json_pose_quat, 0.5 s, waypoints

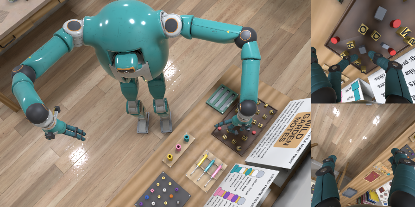R 529 -228 340, 0 0 -100, 0 100 0, 126, tips 0 -75 146, 12 74 147, -12 74 147. L 418 522 57, 1 -4 -100, 2 100 -4, 65, tips 0 21 145, 12 -103 128, -12 -19 147. Base. Camera 910 274 1361, -45 -11 -89, 0 99 -12
{"right": {"position": [0.529, -0.228, 0.340], "rotation": [0.001, 0.000, 1.000, 0.001], "gripper": 0.126, "thumb": [0.000, -0.075, 0.146], "index": [0.012, 0.074, 0.147], "middle": [-0.012, 0.074, 0.147]}, "left": {"position": [0.418, 0.522, 0.057], "rotation": [0.007, 0.010, 1.000, -0.022], "gripper": 0.065, "thumb": [0.000, 0.021, 0.145], "index": [0.012, -0.103, 0.128], "middle": [-0.012, -0.019, 0.147]}, "base": [0.000, 0.000, 0.000]}

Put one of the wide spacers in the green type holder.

{"right": {"position": [0.529, -0.228, 0.339]}, "left": {"position": [0.417, 0.519, 0.030], "rotation": [0.008, 0.006, 1.000, -0.022], "thumb": [0.000, 0.021, 0.146], "middle": [-0.012, -0.020, 0.147]}}
